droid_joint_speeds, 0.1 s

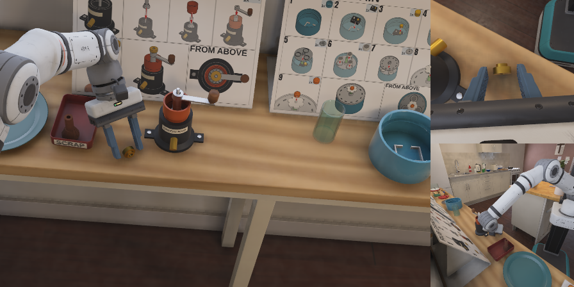R joints 36 60 67 -26 78 141, 488 -433 18, -55 -14 -82, -24 97 0, 42. Torso joints 537. Camera -305 -253 1055, 57 -28 -78, -31 -94 11

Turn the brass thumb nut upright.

[-0.01, -0.02, 0.03, 0.00, 0.00, 0.01, 0.98, 0.000]
